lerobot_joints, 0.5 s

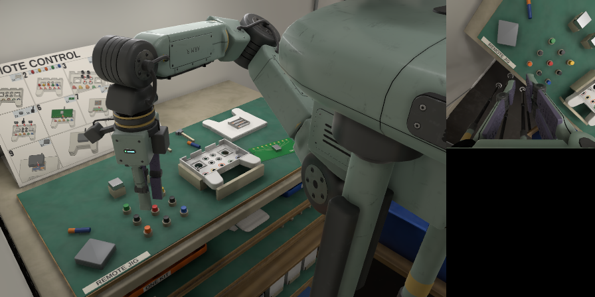R joints 13 112 -65 124 -58 96 66, 412 287 141, 0 0 -100, 79 -62 0, 20. Torso joints 582. Base. Camera -83 432 551, 72 -44 -53, -53 -85 -1
{"j1.pos": 12.9, "j2.pos": 112.1, "j3.pos": -65.3, "j4.pos": 124.2, "j5.pos": -57.9, "j6.pos": 96.2, "j7.pos": 66.3, "grip.pos": 17, "t1.pos": 581.9, "forward.pos": 0.0, "left.pos": 0.0, "turn_left.pos": 0.0}

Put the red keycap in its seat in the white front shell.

{"j1.pos": 21.4, "j2.pos": 108.6, "j3.pos": -74.6, "j4.pos": 125.1, "j5.pos": -66.1, "j6.pos": 91.4, "j7.pos": 106.4, "grip.pos": 17, "t1.pos": 582.1, "forward.pos": 0.1, "left.pos": 0.0, "turn_left.pos": 0.0}
